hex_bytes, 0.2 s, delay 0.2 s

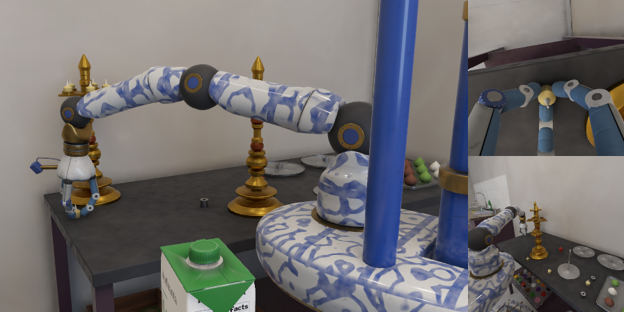R -394 425 1161, -10 99 4, 17 -2 99, 18, tips 0 -15 146, 15 8 146, -15 9 146. Base. Camera 443, 0 24 97, 100 0 0

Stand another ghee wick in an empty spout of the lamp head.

74A88C6707FD7FF81DFAB800800800800800800800800800800800800
